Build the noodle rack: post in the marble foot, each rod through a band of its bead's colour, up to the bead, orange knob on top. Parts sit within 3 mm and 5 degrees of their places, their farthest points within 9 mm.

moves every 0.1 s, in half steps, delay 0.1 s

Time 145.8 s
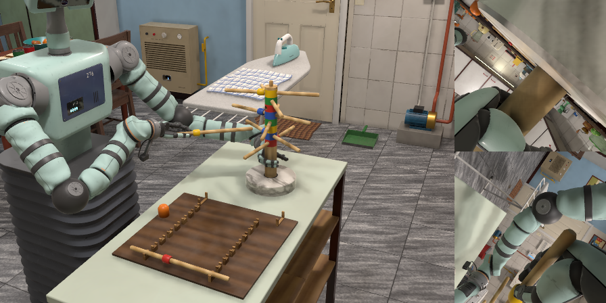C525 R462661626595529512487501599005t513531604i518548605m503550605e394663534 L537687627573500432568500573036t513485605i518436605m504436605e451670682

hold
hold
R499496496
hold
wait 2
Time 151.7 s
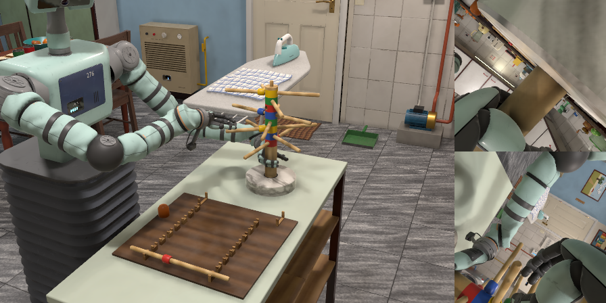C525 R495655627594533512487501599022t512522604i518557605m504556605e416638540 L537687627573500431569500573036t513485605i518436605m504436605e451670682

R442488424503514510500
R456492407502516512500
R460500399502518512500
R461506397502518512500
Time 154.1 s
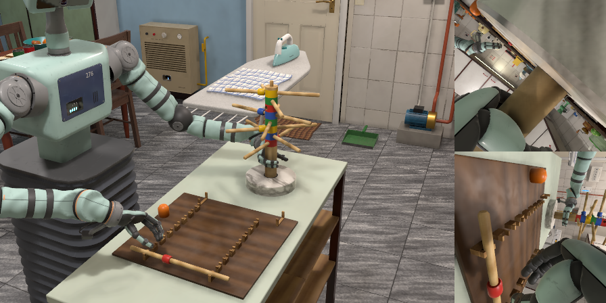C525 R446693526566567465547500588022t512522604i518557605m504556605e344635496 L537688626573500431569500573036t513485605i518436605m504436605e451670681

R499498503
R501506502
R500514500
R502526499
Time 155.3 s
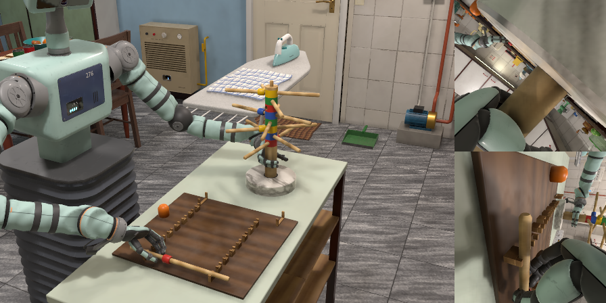C525 R447704525566567465547500588013t512526604i518552605m504552605e346642498 L537688626573500431569500573036t513485605i518436605m504436605e451670681

Rt500503500i500495500m500498500
Rt500503500i500501500m500501500
R498496501499500498500t500504500
R498492501498500494500t500499500i500498499m500499500
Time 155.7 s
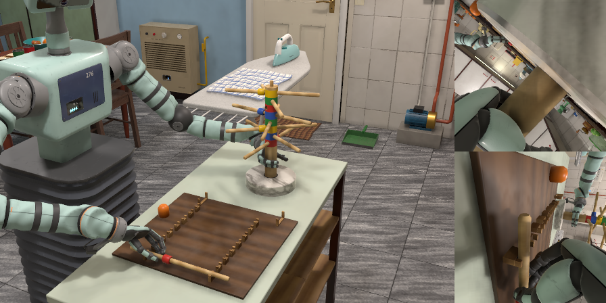C525 R447704526566567465547500588009t513529604i518551606m504551605e346642498 L537688627573500432568500573036t513485605i518436605m504436605e451670681

R499488503494500489500t500503499i499493498m500497499
R497480503490500480500
R495470504485500473500i500496499
R494458502484500469500t501504499
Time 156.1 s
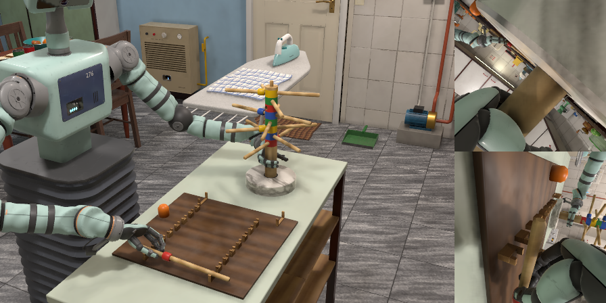C525 R447701526572557462547500588007t512529604i518549605m504549605e342647501 L537688626573500431569500573036t513485605i518436605m504436605e451670681

R497448503484500469500
R499436504485500473500
R501426510485496478500
R509424529484488484500
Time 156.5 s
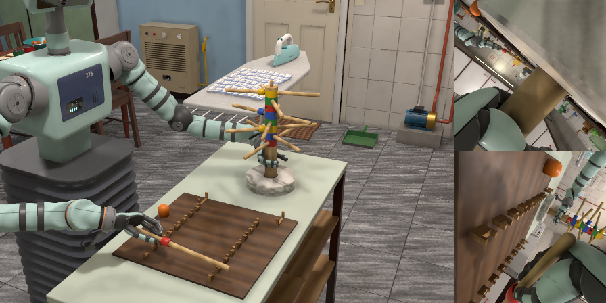C525 R447688526582537457546501589007t512529604i518549605m504549604e333653507 L537687627573500431569500573036t513485605i518436605m504436605e451670681

R516426550486482488500
R523430566484474495500
R525434578483468499500
R523436581484466501500
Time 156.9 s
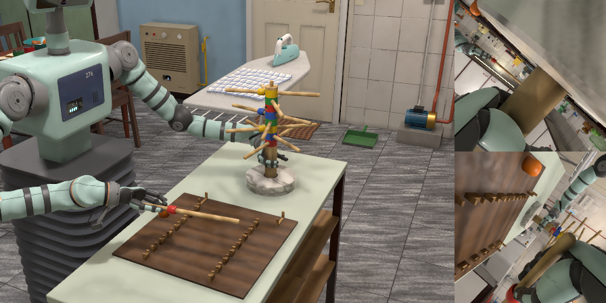C525 R452673538591526467532509594007t512529604i518549605m504549604e338648502 L537687626573500432568500573036t513485605i518436605m504436605e451670681

R521438581482466502500
R519438580482466502500
R516440577482464504500
R513440575482464504500e589410489
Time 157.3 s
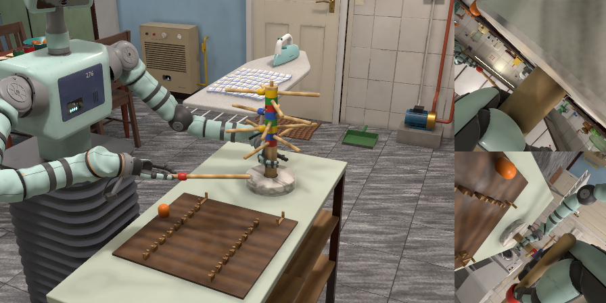C525 R457659556596524487507522597007t512529604i518549605m504549604e355634495 L537688626573500432568500573036t513485605i518436605m504436605e451670681

R513440574482466504500
R511444574482466502500
R510446572482466502500
R516456577486466502500
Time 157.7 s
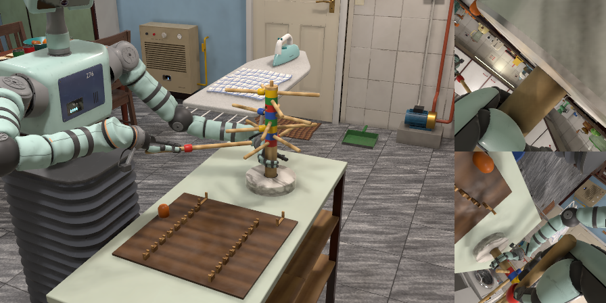C525 R460648573596525509482536592006t512529604i518549605m504549604e374614494 L537688626573500432568500573036t513485605i518436605m504436605e451670682

R526468582490468501500
R533482586496470501500
R537492583498472501500
R528496562500480500500
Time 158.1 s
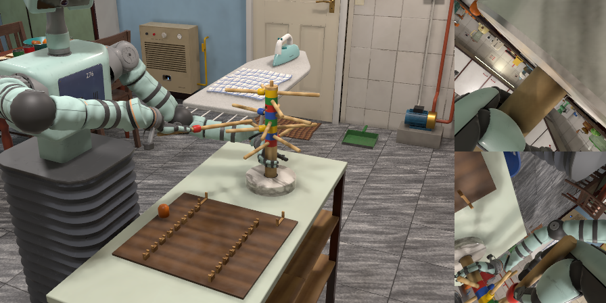C525 R467643594591527532459541582006t512529604i518549605m504549604e398589509 L537688627573500432568500573036t513485605i518436605m504436605e451670682

R515496541500488500500
R504496520500494500500
hold
hold
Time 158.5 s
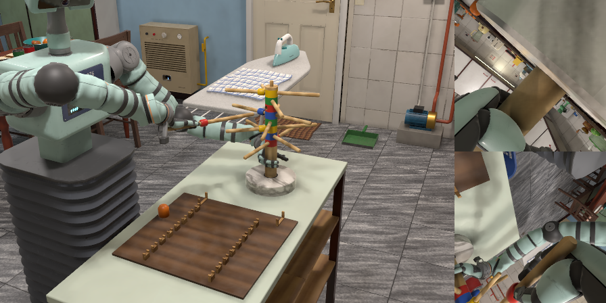C525 R470642600589527537454541579006t512529604i518549605m504549604e403583515 L537688627573500432568500573036t513485605i518436605m504436605e451670682

Rt501505499i499498500
hold
hold
R497498503
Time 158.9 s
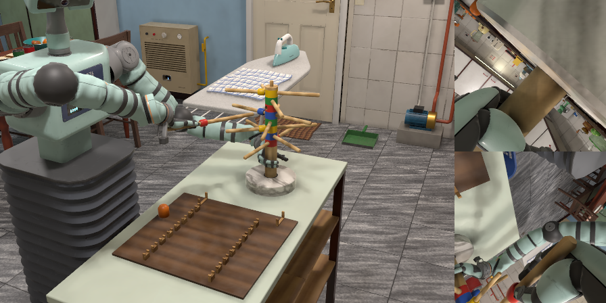C525 R470642599589527537454541579006t513530604i518549606m504549604e403583516 L537688627573500431569500573036t513485605i518436605m504436605e451670682

R497498503
hold
hold
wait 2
Re503504501
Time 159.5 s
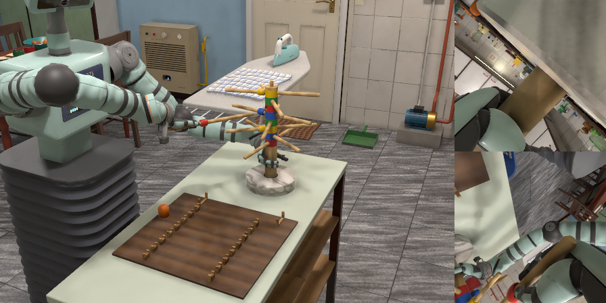C525 R470642600589527537455541579006t513530604i518549606m504549605e403584516 L537688627573500431569500573036t513485605i518436605m504436605e451670682

Re502508499
hold
Re500500500
Re500498500
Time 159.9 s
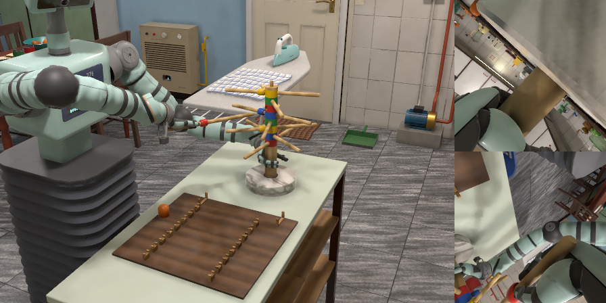C525 R470643600589527537455541579006t513530604i518550606m504549605e403585515 L537688627573500431569500573036t513485605i518436605m504436605e451670682

Re503502501
Re503502501
Re503504501
Re503504501
